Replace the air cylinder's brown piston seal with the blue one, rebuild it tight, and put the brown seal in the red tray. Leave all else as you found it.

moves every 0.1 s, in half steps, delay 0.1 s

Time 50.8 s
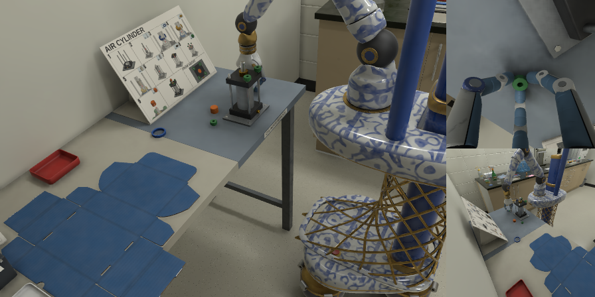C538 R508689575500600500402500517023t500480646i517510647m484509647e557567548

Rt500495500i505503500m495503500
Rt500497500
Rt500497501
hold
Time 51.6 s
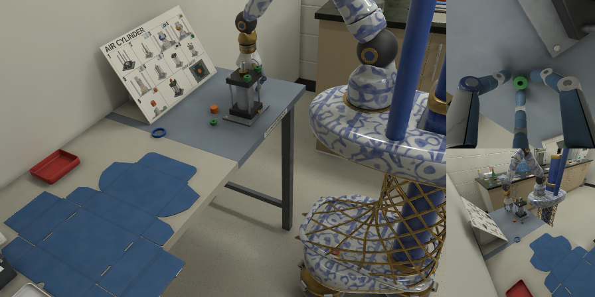C538 R508687575500600500402500517035t500475647i522513647m478512647e558566548

R501406498500498500500
R502398489500496500500
R504396479498492499500
R507404459498486499500
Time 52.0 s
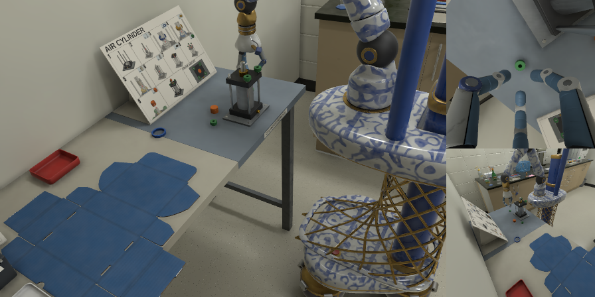C538 R509666573499600501401499515035t500475647i522513647m478513647e569557539

R511412441499478497500
R516420427499474497500
R515428420498472499500
R516442418498470499500
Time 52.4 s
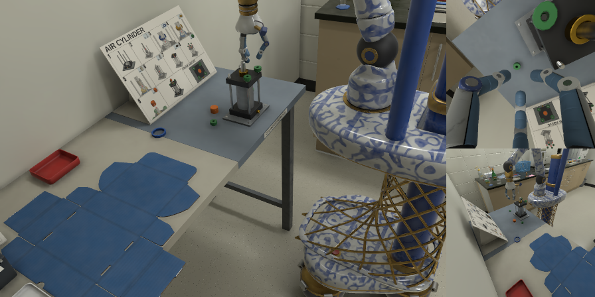C538 R511649562499600501400499502035t500475647i522513647m478513647e578552531

R516462423498470499500
R514500433498476499500
R510536450499482497500
R504550472
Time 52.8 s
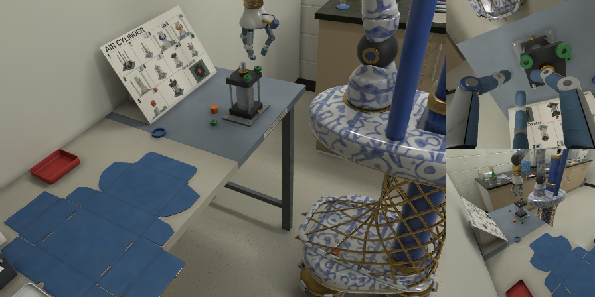C538 R514643545499600501402499480035t500475647i522513647m478513647e586549522

R502548489498496499500
R501530498
hold
hold
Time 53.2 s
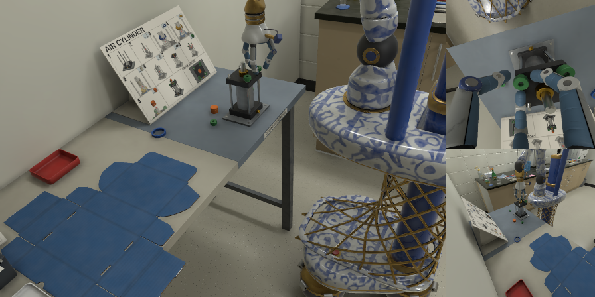C538 R515651542500600500403500477035t500475647i522513647m478513647e583550523

hold
Rt500506500i495497500m505497500
hold
Rt500506500i495497500m505497500
Rt500506499i495497499m505497499
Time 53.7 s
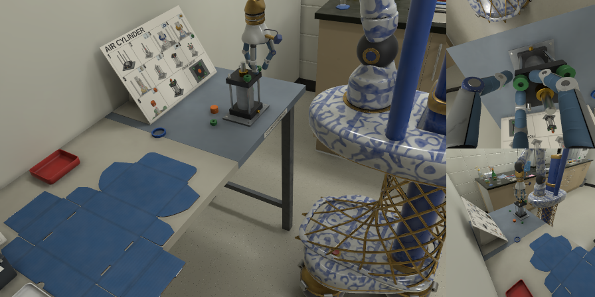C538 R515651542500600500403500477026t500480647i518511647m482511647e583550523

Rt500506500i495497500m505497500
Rt500501499i499499499m501499499
Rt500504498i495497497m505497497
Rt500507496i491495495m510494495
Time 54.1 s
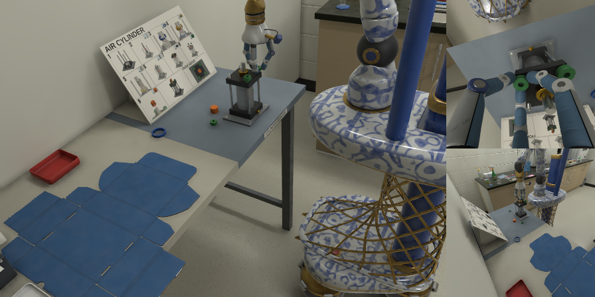C538 R515651542500600500403500477021t500482647i517509647m484509647e583550523

Rt500510496i488493494m512493494
Rt500509496i489494495
R500494500
R500484500
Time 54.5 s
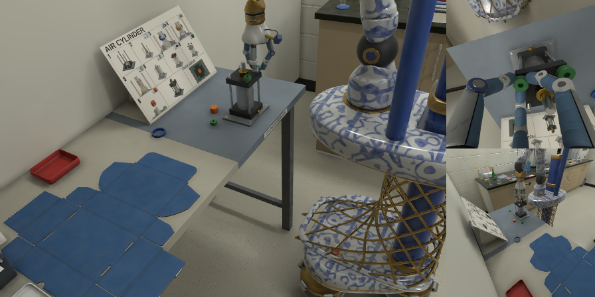C538 R515651542500600500403500477019t500483646i515509646m484509647e583550523

R503472502
R507462507
R518470521
R531494536
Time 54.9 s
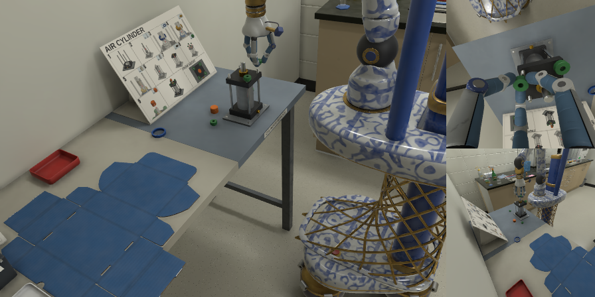C538 R516645543500600500403500477019t500483646i515509646m484509647e586549522

R540526545
R542556546
R540576545
R537584542
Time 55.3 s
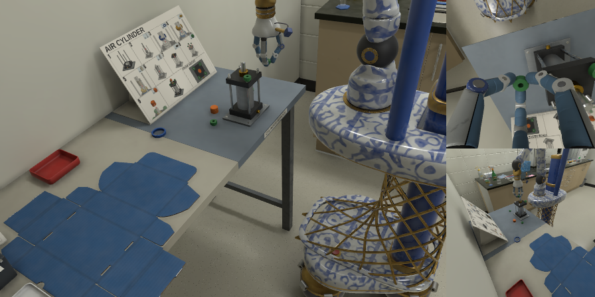C538 R524653553500600500403500477019t500483646i515509646m484509647e588549522

R536588540502502501500
R536588540
R536586537
R534584536
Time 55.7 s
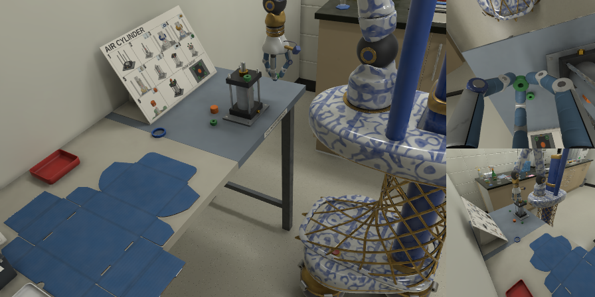C538 R532672561500600500403500478019t500483646i515509646m484509647e582551530

R530574531
R523554524
R515536514
R506526506
